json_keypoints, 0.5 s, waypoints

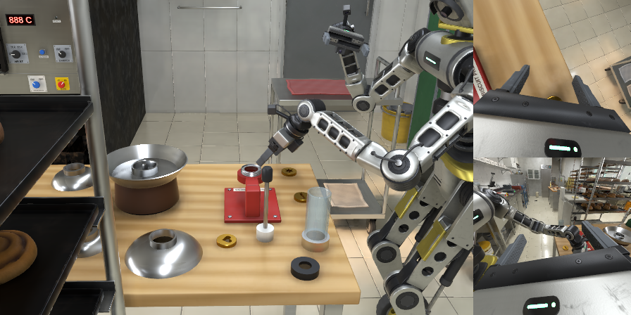R 329 -101 349, 9 99 -7, 96 -7 26, 110. L 557 40 49, 51 -31 -80, -52 -85 0, 85. Camera 624 1298 607, 2 -91 -41, -100 -3 0
{"right": {"points": [317.5, -219.7, 357.4, 266.3, -95.8, 332.3, 391.5, -105.4, 365.8]}, "left": {"points": [495.7, 77.0, 145.3, 529.8, -5.0, 49.0, 584.7, 84.5, 49.5]}}

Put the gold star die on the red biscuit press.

{"right": {"points": [317.6, -219.8, 357.4, 266.3, -95.8, 332.2, 391.6, -105.4, 365.7]}, "left": {"points": [424.4, 98.6, 167.4, 455.1, 17.6, 69.2, 510.7, 106.7, 69.3]}}
